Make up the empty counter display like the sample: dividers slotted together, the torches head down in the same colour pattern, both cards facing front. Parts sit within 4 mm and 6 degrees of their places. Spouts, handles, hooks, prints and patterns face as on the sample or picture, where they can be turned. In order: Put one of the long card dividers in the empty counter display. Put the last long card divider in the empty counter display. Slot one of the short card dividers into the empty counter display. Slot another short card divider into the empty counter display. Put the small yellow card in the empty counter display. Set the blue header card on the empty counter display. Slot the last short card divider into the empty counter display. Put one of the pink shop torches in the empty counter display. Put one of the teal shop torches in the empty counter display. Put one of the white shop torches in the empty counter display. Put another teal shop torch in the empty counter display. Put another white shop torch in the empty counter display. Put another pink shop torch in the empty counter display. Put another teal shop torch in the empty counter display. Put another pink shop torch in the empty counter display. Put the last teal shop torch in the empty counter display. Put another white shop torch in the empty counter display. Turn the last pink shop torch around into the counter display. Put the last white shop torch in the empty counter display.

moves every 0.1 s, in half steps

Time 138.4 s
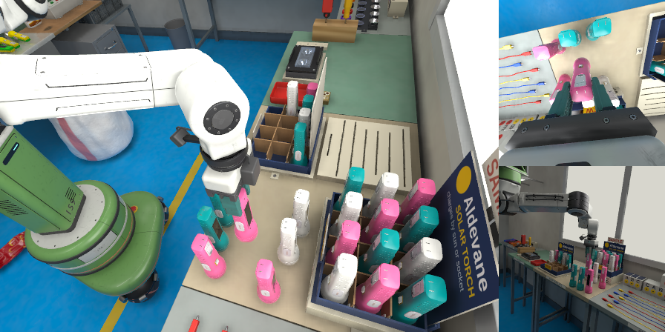C551 R484611316500600500530500595038e401529307

R536496604e552500515
R536500604e557500519
R534502605e559502522
R534498605e561504526
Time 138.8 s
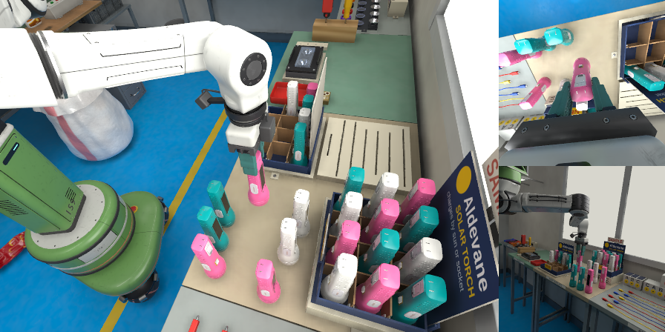C551 R491610339500600500530500595038e413529311

R536498604e565504530
R536500604e568504535
R536500604502502499500
R536498604
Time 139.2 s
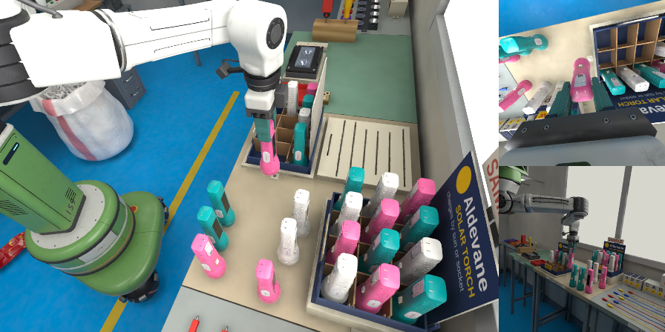C551 R500610364500600500531500595038e427530318

R534500605
R534498605500500500500e569506554
R536498604e568500560
R536500604e567502565
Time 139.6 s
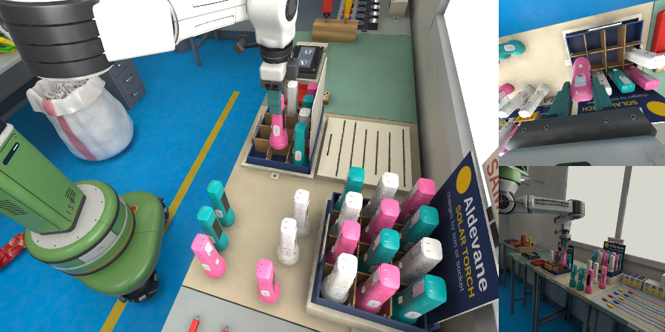C551 R507610386500600500531500595038e442531330

R536502604
R532504599
R530508589
R521512566
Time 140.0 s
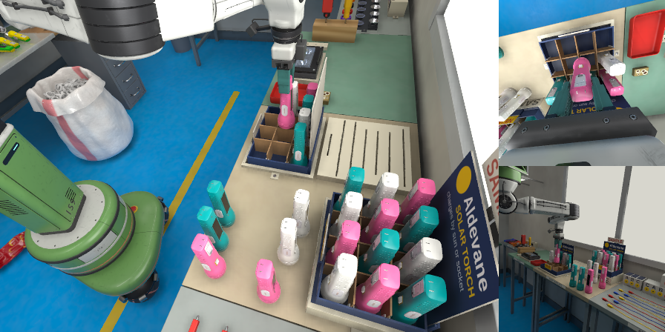C551 R514612406500600500531500595038e454534344

R513514540e522504531
R506508515e510498515
Re503500505
hold
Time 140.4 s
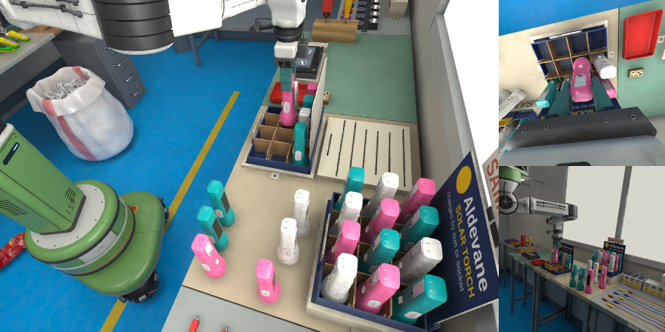C551 R515613410500600500531500595038e457535349

hold
R500504500
R500510500
R500516500
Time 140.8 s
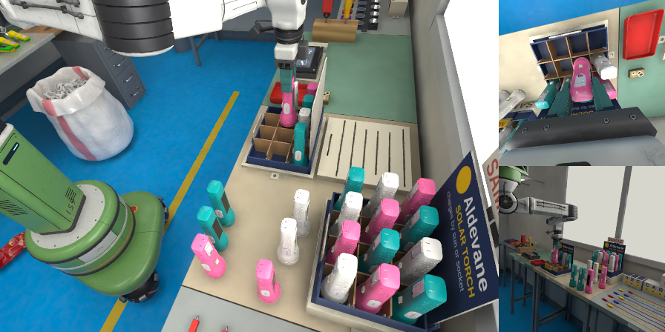C551 R515615410500600500531500595038e457536349

R500522500
R500530500
R500538500
R500542500
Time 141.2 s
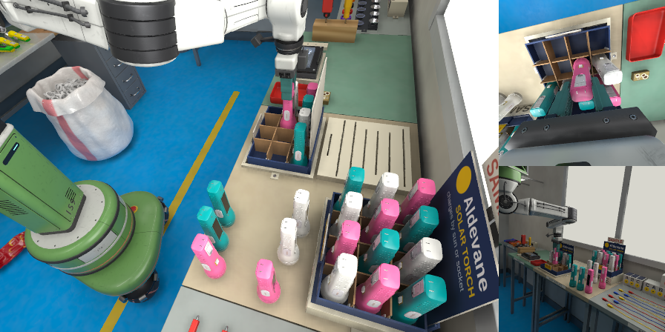C551 R515622409500600500531500595038e457540350

R498542501
R498534501e501518504
R499526498e499512503
R499518498e502504503
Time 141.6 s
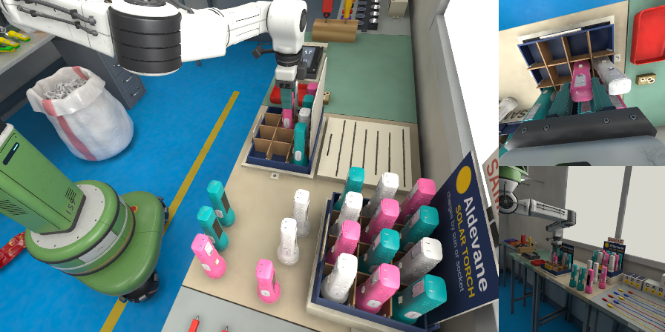C551 R515629410500600500531500595038e458545351

R500510500e502502503
R500504500e501504502
hold
hold
R500502500500502500513
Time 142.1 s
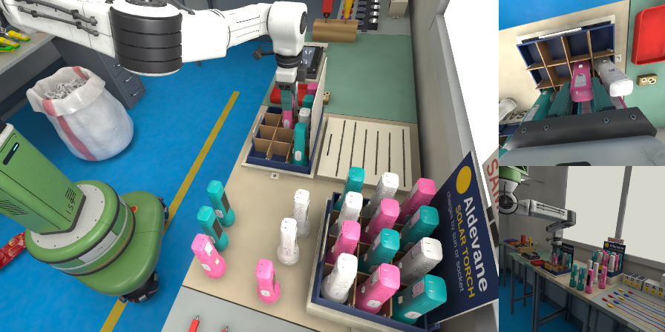C551 R515630409500600500531500595038e458545351

hold
hold
hold
hold
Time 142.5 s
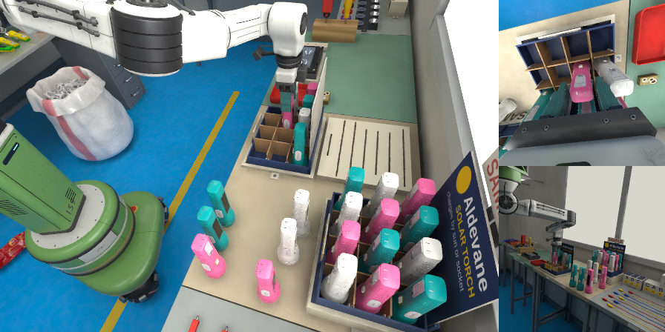C551 R515630410500600500531500595050e458545351

hold
R500490500
R498478501
R495462493
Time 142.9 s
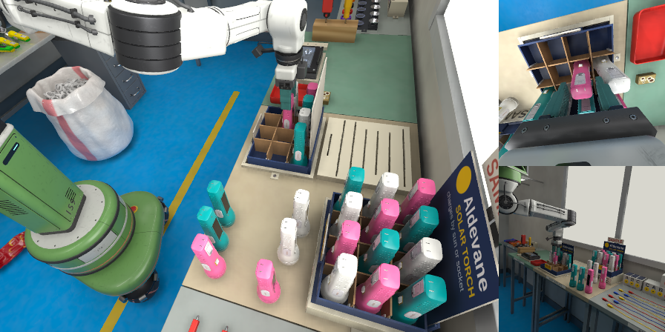C551 R515627410500600500531500595051e458544351

R487448482
R474450459e473464453
R456466433e457468435
R444484415500498500500e441476422
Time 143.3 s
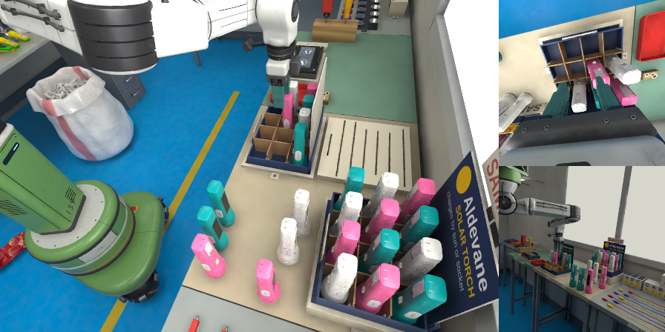C551 R508619399500600500531500595051e452538341

R439494408e434484422
R438500407
R438504407
R441500407
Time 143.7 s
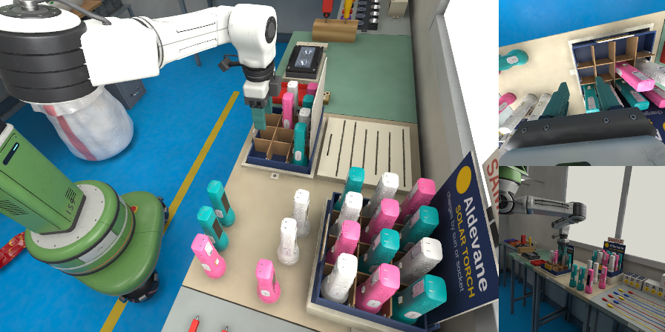C551 R495619379501600500531500595051e436535325

R441500407e419484442
R438502407e415482447
R438502407498498501500e414482453
R439502408e413484458
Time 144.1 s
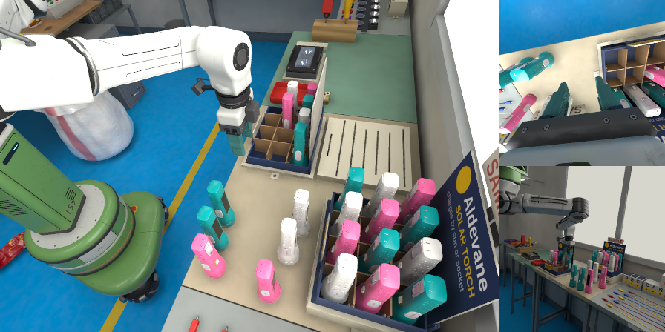C551 R482619359501600500530500595051e418532313

R441500407
R440502410
R445500414
R454500430
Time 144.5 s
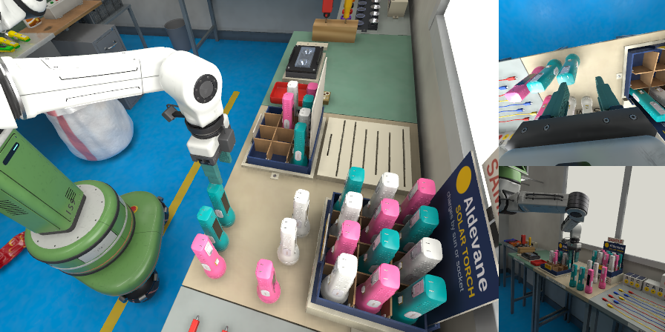C551 R470619340500600500530500595051e399530306

R466500451e455488492
R482500474e475490495
R493500490e492494498
hold
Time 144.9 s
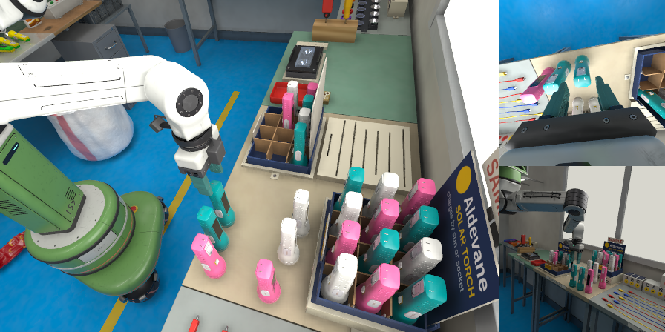C551 R467619335500600500530500595051e393528305

hold
hold
R503510501
R504522502
R504538502
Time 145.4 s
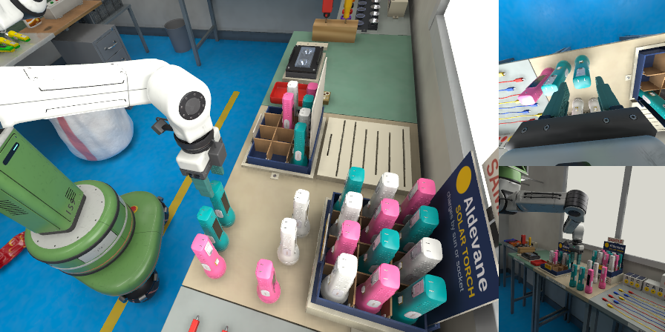C551 R467622336500600500530500595051e394530305

R501548502
R500540500
R498526501500500500460
R500514500500500500460
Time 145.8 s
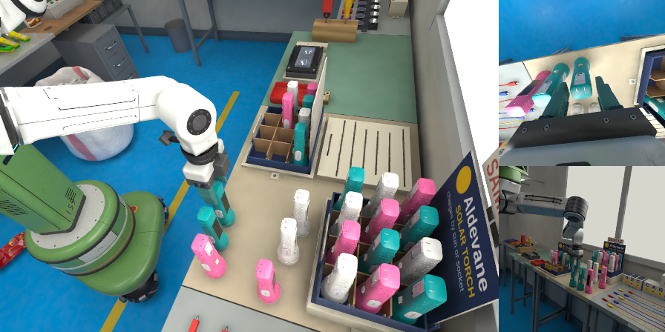C551 R467630336500600500530500595051e395536305

R500508500500500500460
hold
R500500500500500500460
hold
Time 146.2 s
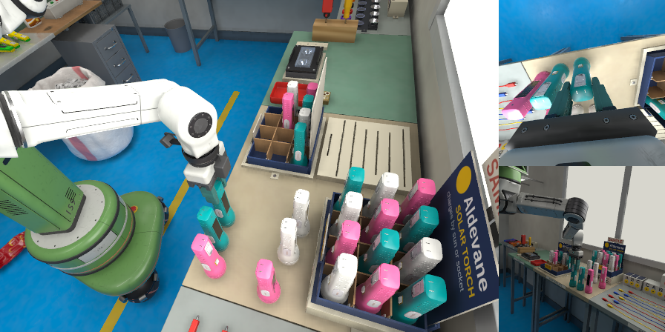C551 R467631336500600500530500595038e395537305

hold
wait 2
R500486500
R502468503
R509442513e506456501
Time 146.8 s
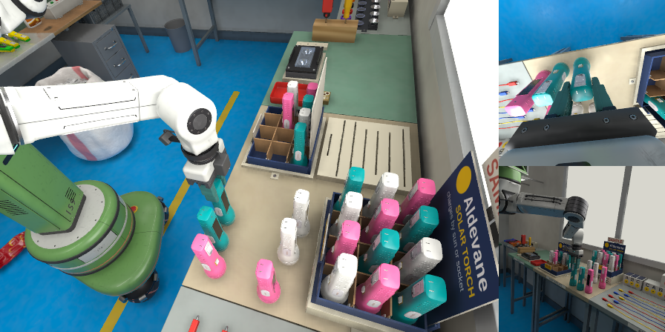C551 R468629336500600500530500595038e395535305

R518424526e515446504
R533424548e540454512
R548438566e561468518
R559458581e578484524
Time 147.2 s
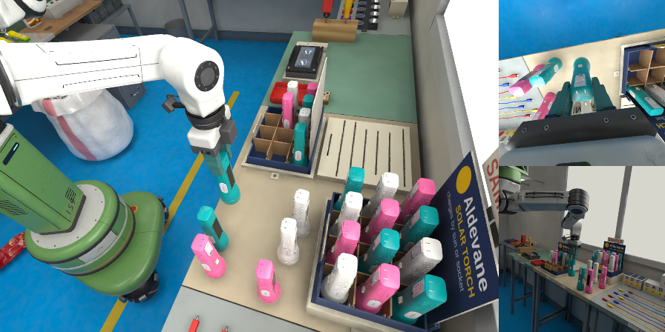C551 R473614343500600500530500595038e403525308

R562476586502502499500e584498530
R563488588e588504536
R564496589
R564500589500500500500
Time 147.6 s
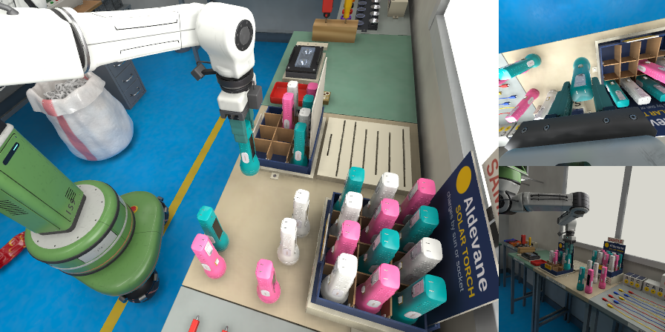C551 R488610364500600500531500595038e421526315

R564500589
R564498589e585512560
R563500588e582510565
R560506583e570510563
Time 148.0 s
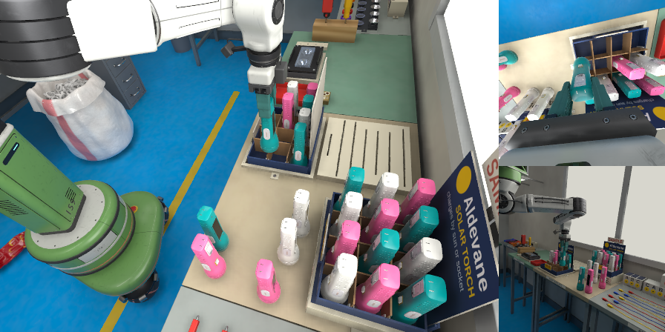C551 R502610383500600500531500595038e440529328

R555510576
R540512555
R523512533
R509508513
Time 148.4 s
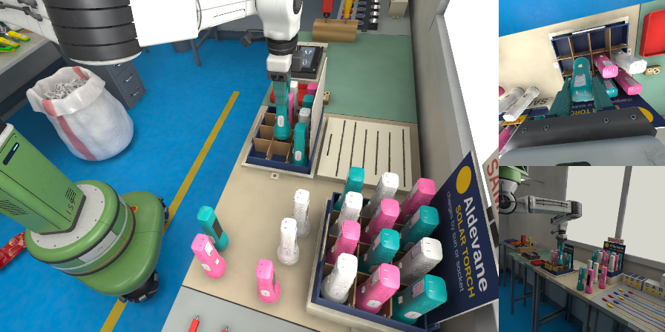C551 R510613395500600500531500595038e450532338

hold
hold
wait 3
R499498498
hold
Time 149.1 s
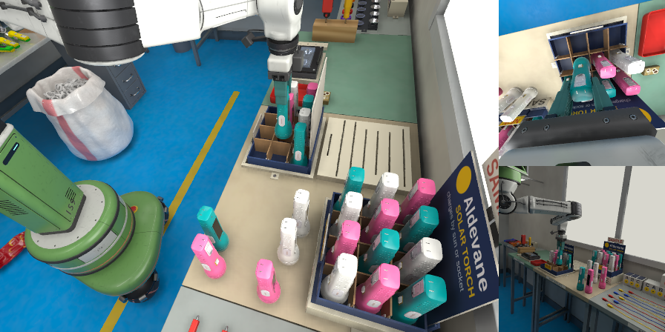C551 R511613396500600500531500595038e450533338

hold
R500498500
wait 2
R500504500
R502510499
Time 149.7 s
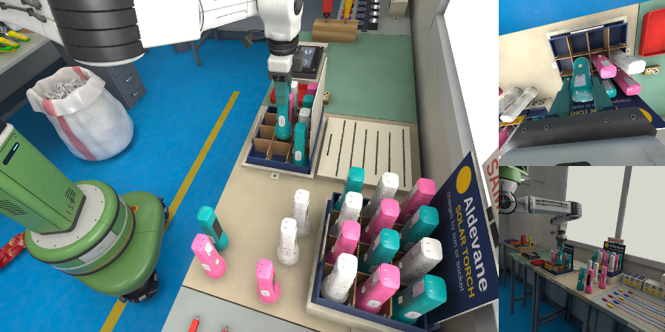C551 R511614395500600500531500595038e450533338

R501518502
R500524500
R500532500
R500538500
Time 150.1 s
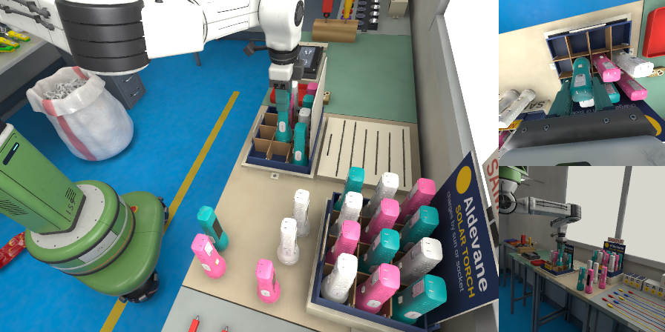C551 R511619395500600500531500595038e450536339

R498540501e505520507
R498540501e505518507
R500534500
R500528500
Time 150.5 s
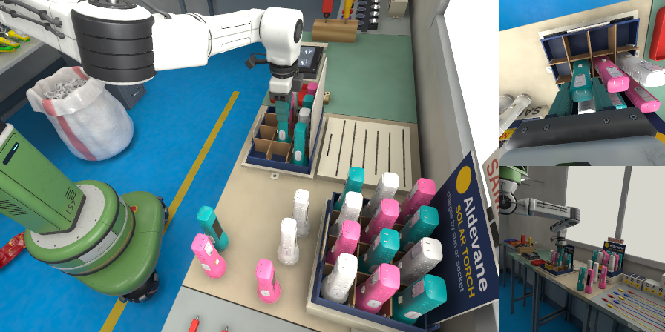C551 R511628395500600500531500595038e451541340

R500516500
R498510501
R500504500500502500500
hold
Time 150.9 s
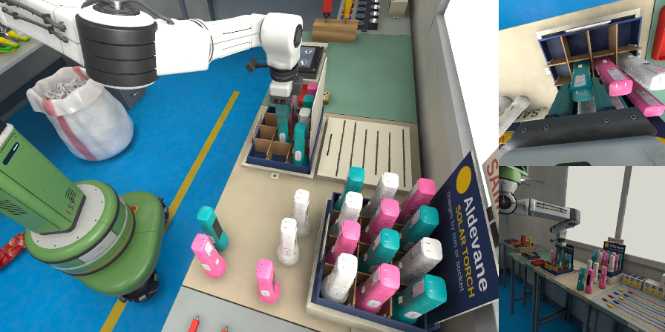C551 R511630396500600500531500595038e451543340

hold
hold
R500500500500500500513
hold
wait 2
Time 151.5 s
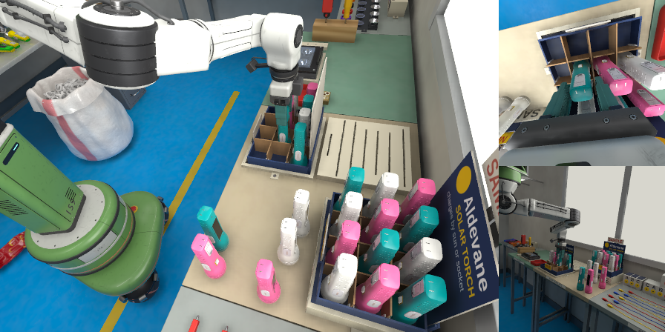C551 R511630396500600500531500595051e451543341

hold
hold
R499492498
R499478498
R497462492
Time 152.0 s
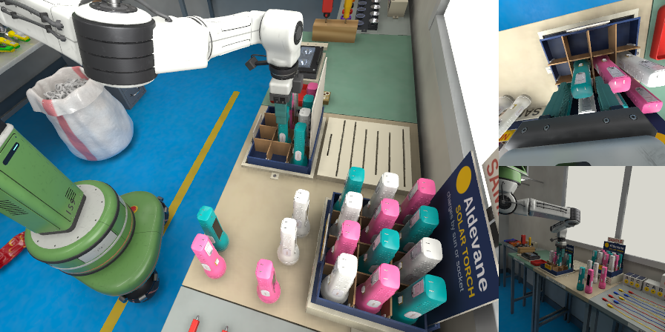C551 R511628395500600500531500595051e451542340

R496452481e487468482
R494456456e477466470
R488470423e462472456
R482484403500498500500e452482445
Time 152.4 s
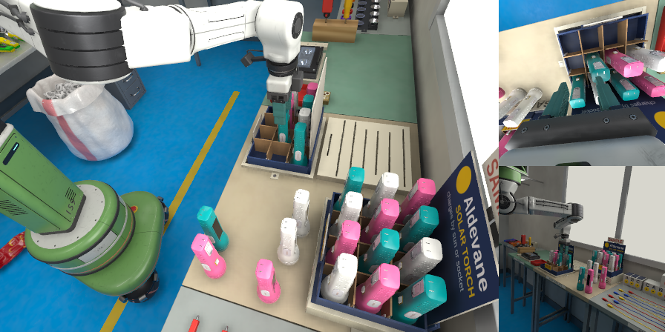C551 R509619383500600500531500595051e446536334

R482492396500496500500e445490445
R482500396e446496450
R483500395500498500500e448496456
R482500393500498500500
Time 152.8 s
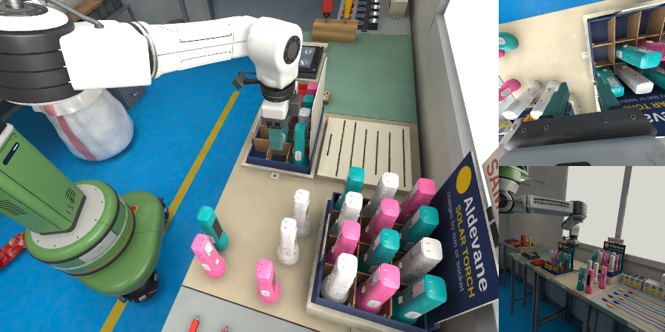C551 R505619361500600500529500596051e434534323

R482500393500496500500
R483500395
R483500395498498501500
R483498395498498501500
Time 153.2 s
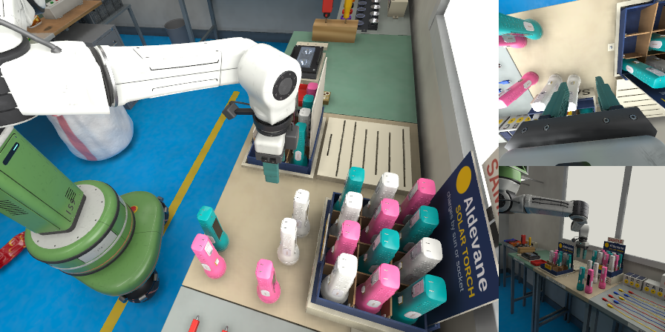C551 R502619341500600500527500596051e424535316

R483498395500496500500
R483498395
R482500393500498500500
R482500393498498501500e482486491
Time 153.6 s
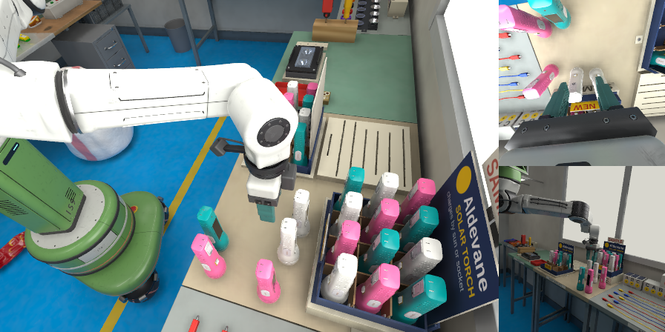C551 R498619315500600501525499597051e416536312

R482500396498496501500e488484494
R483496398e489496495
R483500402e491508497
R489500420
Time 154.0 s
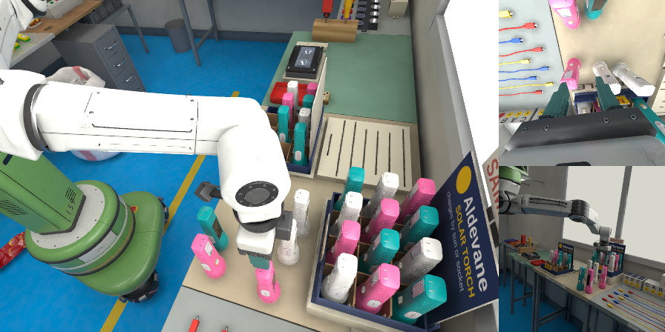C551 R494619294500600500524500597051e414535311

R492500447
R495498472
R498498490
hold
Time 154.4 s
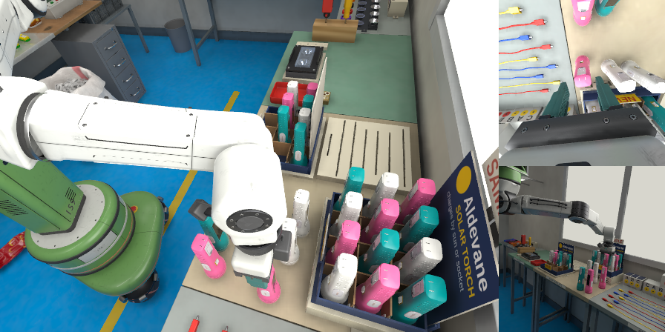C551 R494619289500600500523500597051e414537311

hold
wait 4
R501510502
R502524503
R501540502500498500500
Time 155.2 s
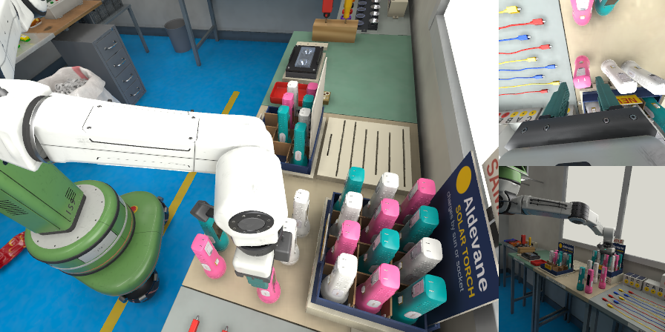C551 R494621289499600500523500597051e415538311

R500548500
R500540500e506520505
R500526500499500498460e504512502
R499514498499500498460e503504501
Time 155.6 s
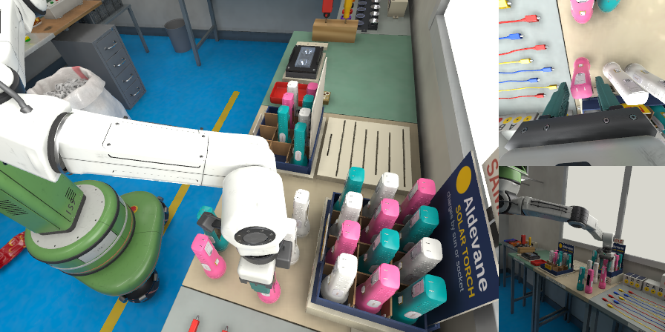C551 R494630289500600500523500597051e416543312

R500510500500500500460e504504502
R500502500500500500460
R500500500500500500461
hold
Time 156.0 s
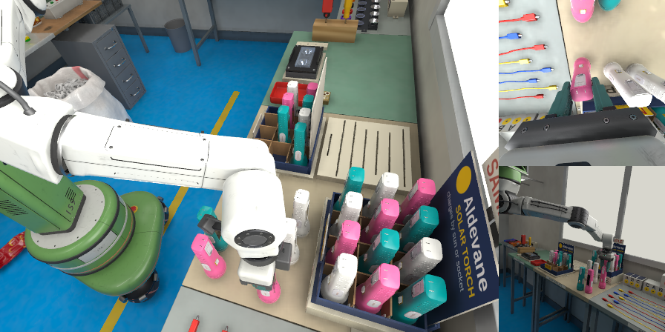C551 R494631289500600500523500597038e416543313

hold
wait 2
R498486501
R498468501
R500438500
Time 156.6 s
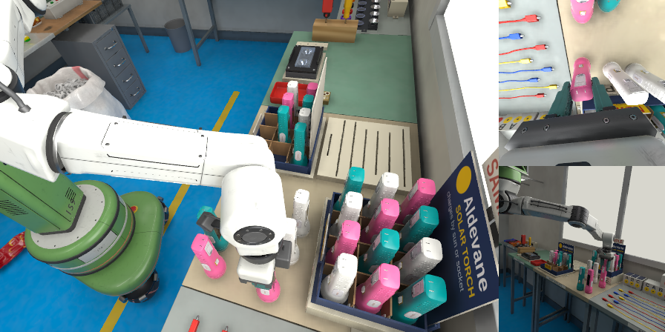C551 R494628289500600500523500597038e415542312

R500414500
R500398500
R501392502502502499500e491432497
R501392504e493428500
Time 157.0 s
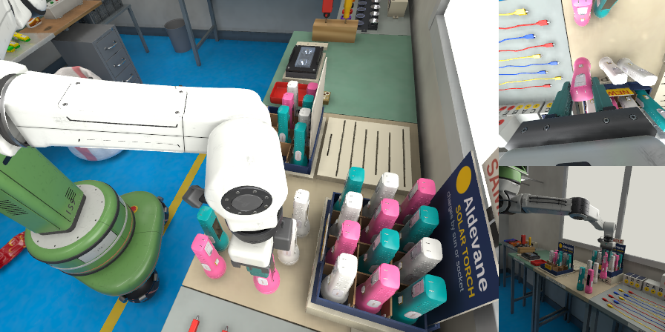C551 R494608289500600500523500597038e413530311

R499394513500502500500
R503402532501502502500
R507414556501502502500
R511442580500502500500e501454509
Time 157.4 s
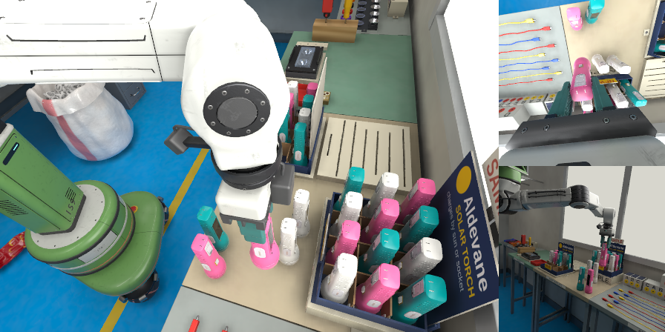C551 R495587296500600500525500597038e411518311

R513470596500504500500e504464509
R513496603e511480509
R514514605e516494509
R514526605500502500500e524500510
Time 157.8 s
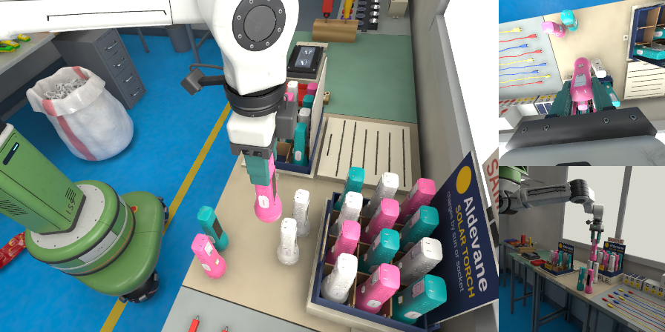C551 R497584314500600500526500596038e413513313

R513528603e528502512
R513528603502502499500e532502514
R513528603502502499500
R513526603500502500500
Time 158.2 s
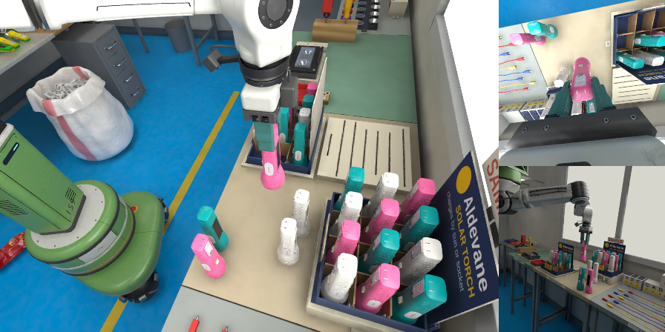C551 R501591339500600500528500596038e419513316

R514528605501502502500
R513528603e551512528
R515530602500502500500e552508532
R513536600e553516534
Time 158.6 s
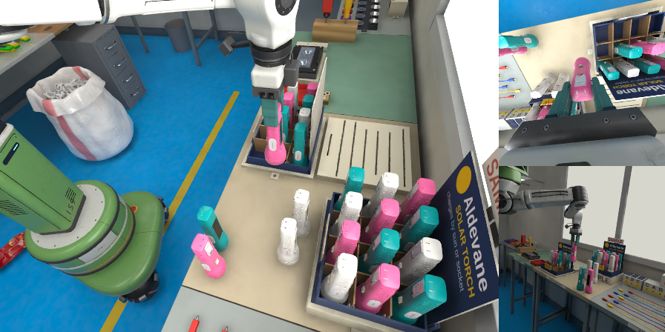C551 R504597361500600500530500596038e430516322

R513542596502502499500e553528534
R510550585502502499500e546532531
R509556569e544534533
R505550543
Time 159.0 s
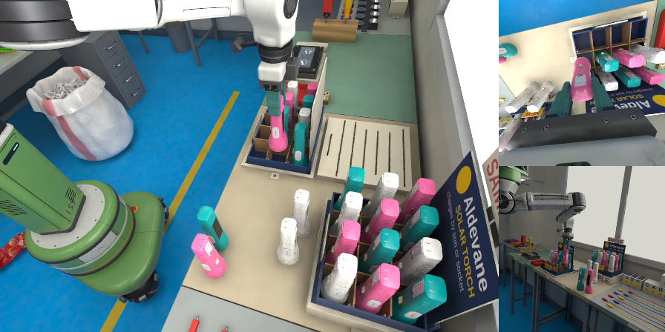C551 R506608379500600500531500595038e441522330

R503536518
R501518504
hold
hold
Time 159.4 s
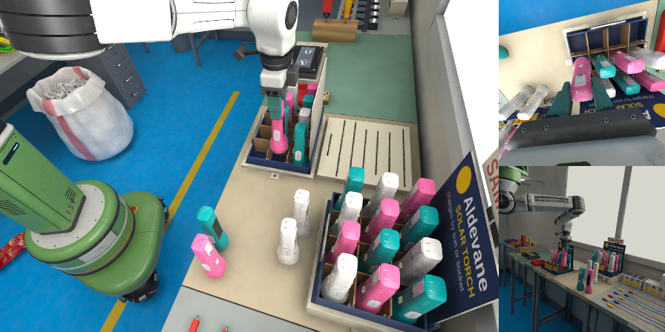C551 R506613382500600500531500595038e443526331

hold
R498504497
R498510497
R498518497
R499522498
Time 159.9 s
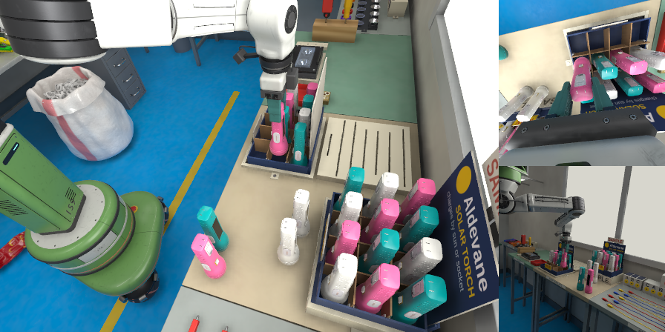C551 R506615381500600500531500595038e442527331

R500530500
R501538502
R499542503e506520505
R500540500
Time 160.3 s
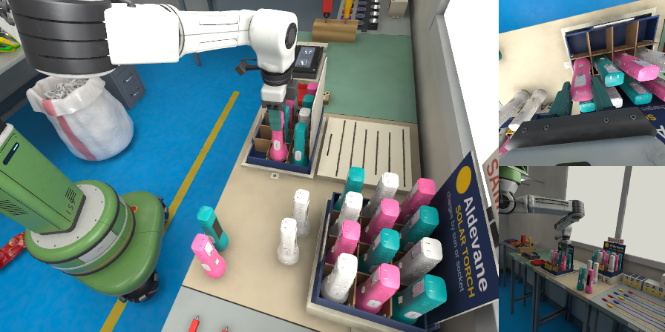C551 R506623381500600500531500595038e444532331

R499534498
R500526500
R498518501
R500510500
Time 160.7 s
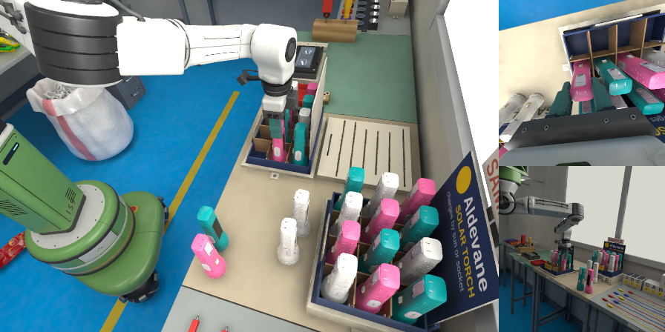C551 R506629381500600500531500595038e444536332

R500504500
hold
hold
R500502500500500500513
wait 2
